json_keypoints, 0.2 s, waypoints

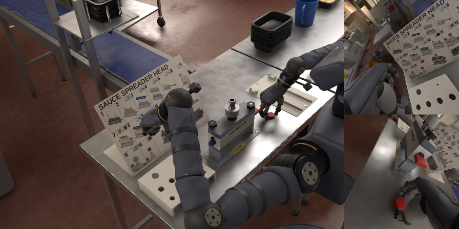R 366 -163 15, 0 0 -100, 41 91 0, 33, tips 16 23 124, 23 71 125, 6 71 125, -10 40 66, -21 39 60. L 461 364 248, 0 0 -100, -100 -9 0, 29, tips 16 -16 107, 16 -78 108, 6 -43 74, -10 -40 66, -22 -39 60. Base. Camera -195 908 1070, 55 -51 -66, -73 -68 -9
{"right": {"points": [366.0, -163.2, 134.7, 355.2, -187.3, 14.7, 376.8, -139.0, 14.8], "thumb": [15.5, 23.2, 124.3], "index": [23.4, 71.4, 125.1], "middle": [6.0, 70.8, 125.3], "ring": [-9.9, 40.3, 65.7], "little": [-21.4, 39.1, 59.6]}, "left": {"points": [461.1, 364.2, 367.9, 436.5, 362.1, 247.9, 485.6, 366.3, 247.9], "thumb": [16.0, -16.2, 106.8], "index": [16.2, -77.6, 107.6], "middle": [6.4, -43.3, 74.0], "ring": [-9.9, -40.2, 66.1], "little": [-21.6, -38.7, 59.8]}, "base": [0.0, 0.0, 0.000]}

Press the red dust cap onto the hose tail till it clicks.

{"right": {"points": [366.0, -163.1, 134.8, 356.9, -183.6, 14.7, 375.3, -142.4, 14.8], "thumb": [15.5, 26.3, 124.3], "index": [23.4, 68.2, 125.1], "middle": [6.0, 65.6, 125.3], "ring": [-9.9, 40.3, 65.8], "little": [-20.5, 39.2, 58.8]}, "left": {"points": [461.4, 364.4, 367.9, 436.4, 362.1, 247.9, 485.9, 366.5, 247.8], "thumb": [16.0, -15.7, 106.8], "index": [16.3, -77.2, 107.2], "middle": [5.7, -44.0, 73.7], "ring": [-9.9, -40.2, 66.2], "little": [-21.3, -38.6, 59.3]}, "base": [0.0, 0.1, 0.000]}
